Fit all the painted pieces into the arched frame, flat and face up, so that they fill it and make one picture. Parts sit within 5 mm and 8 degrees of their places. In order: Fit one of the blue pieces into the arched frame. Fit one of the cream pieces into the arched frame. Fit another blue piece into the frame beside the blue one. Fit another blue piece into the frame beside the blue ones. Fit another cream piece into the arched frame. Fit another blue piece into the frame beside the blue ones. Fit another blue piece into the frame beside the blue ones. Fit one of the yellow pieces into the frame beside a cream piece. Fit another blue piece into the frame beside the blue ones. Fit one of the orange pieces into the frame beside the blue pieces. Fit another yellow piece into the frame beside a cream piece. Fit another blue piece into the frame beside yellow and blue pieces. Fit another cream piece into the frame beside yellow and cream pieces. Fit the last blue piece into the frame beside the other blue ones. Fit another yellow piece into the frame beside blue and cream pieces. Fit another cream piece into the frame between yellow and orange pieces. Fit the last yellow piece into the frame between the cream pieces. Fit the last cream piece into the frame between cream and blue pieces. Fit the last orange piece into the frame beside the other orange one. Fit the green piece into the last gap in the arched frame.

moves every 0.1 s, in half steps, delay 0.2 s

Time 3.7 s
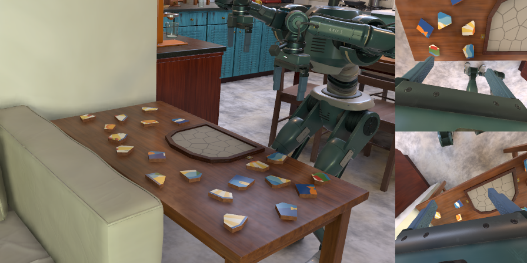C521 R542576677500600500546500411110e530533751 L573591575500600500454500589110e648547575

hold
B504500503
B513501510
B525503519
B537504528
B548506536
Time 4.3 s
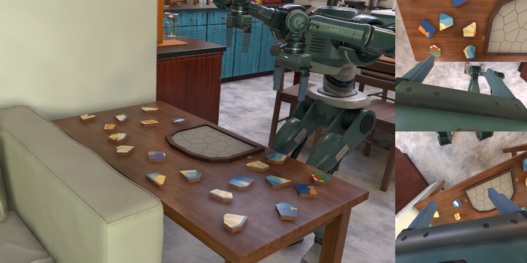C521 R539576674500600500547500412110e527533748 L573590572500600500452500588110e647547574

B556507542
B560507546
B562508548
B561508547
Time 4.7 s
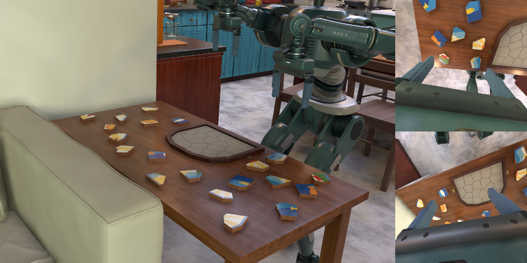C521 R526576649500600500557500418110e508533725 L571591553500600500442500582110e645547564

B558507544
B551506539
B543505533
B533504526
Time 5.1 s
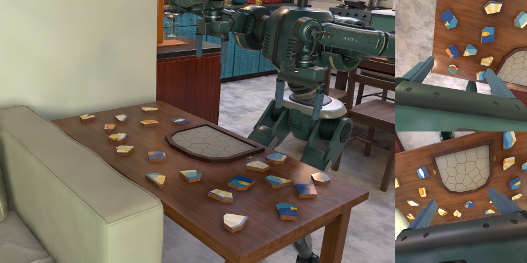C521 R513576618500600501568500427110e484533690 L572591529500600500431500573110e644547551

B521502516
B509501507
hold
hold
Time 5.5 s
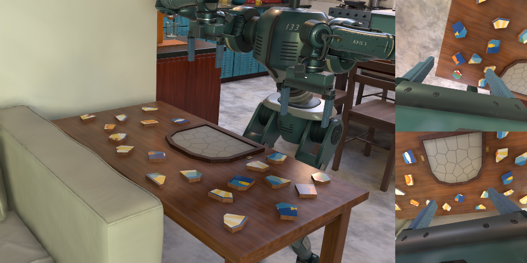C521 R509576602500600501573500432110e474533668 L574591517500600501427500568110e644547543

hold
hold
hold
hold
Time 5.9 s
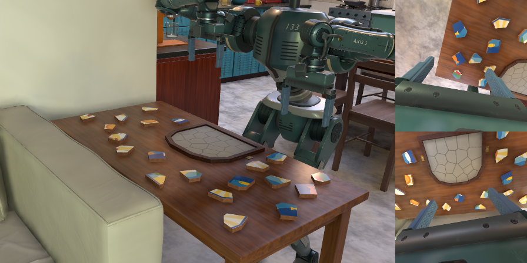C521 R509576603500600500573500432110e474533668 L574591517500600500427500568110e644547543

R493506507500512500460 L503508503500504500463
R484514515500530500460 L504520504500508500500
R472526525499552501460 L507534510500514500500
R459536535500572500463 L511548515500520500500
R451540541500584500500 L512556516500524500500
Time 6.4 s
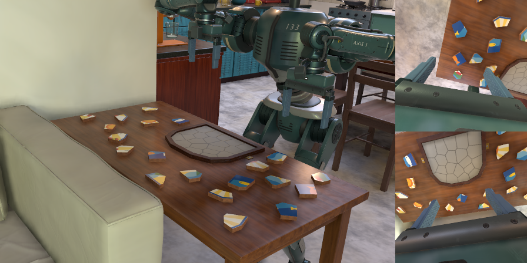C521 R508577604500600500565500424096e473533670 L574593518500600500429500570099e645548543

R448544544500592500500e481512566 L513562518500526500500
R448546547500594500500e484512569 L515562519500526500500
R448544547500594500500e487516566 L515562519499526501500
R446546548500596500500 L513562518500526500500
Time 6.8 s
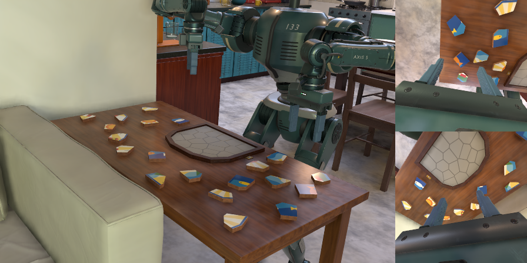C521 R497586613500600500509500400060e468536682 L577605521500600500442500581073e649552543

R447546545500596500500 L513562518500526500500
R447546545500596500500 L513564518500526500500
R447544545500594500500 L513562518500526500500
R445546547500596500500e501518558 L515570519501526501500
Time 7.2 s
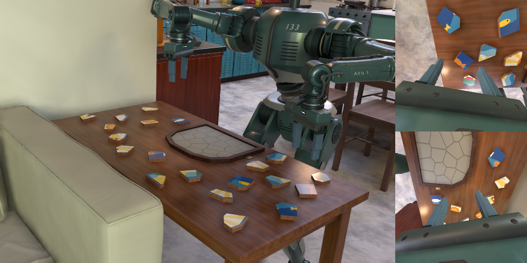C521 R486596623500600500440500420059e466541696 L580619525500600500460500592073e652556544

R448544547500594500500 L513576518501526501500
R449542545500594500500 L513564518500524500500
R447546545500596500500 L512550519500524500500
R445546547500596500500 L511534515500520500500e504504502
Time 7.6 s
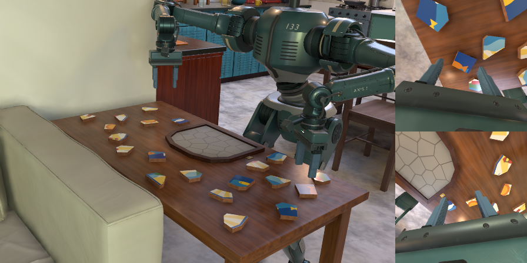C521 R474606633500600500402500480059e466546708 L583634529500600500479500598073e654561545

R446546548500596500500 L508526509500514500500e500500500
R448546547500594500500 L504518504499510501500
R447546545500594500500 L501514504
R447544545501594501500e510510529
